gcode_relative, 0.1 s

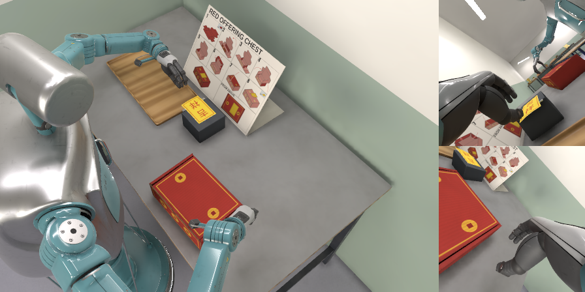R 459 -216 132, 0 1 -100, 82 58 1, 59, tips 15 10 125, 21 84 126, 4 84 125. L 442 387 124, 27 -71 -65, -23 61 -76, 26, tips 15 -26 124, 21 -67 125, 4 -67 125. Base. Camera 279 -606 1173, 17 54 -83, 95 -31 -1

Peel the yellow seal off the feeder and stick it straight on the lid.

T2 G91 G1 X2.7 Y-5.3 Z-8.9 A-2.2 B-0.9 C-0.2 S20.2
